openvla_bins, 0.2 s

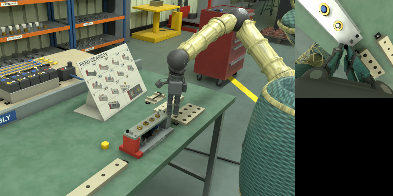R 111 52 1269, -5 90 44, 8 -43 90, 12. Base. Camera 1527, 4 -90 -44

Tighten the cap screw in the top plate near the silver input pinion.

126 131 122 125 202 164 0 128 128 128
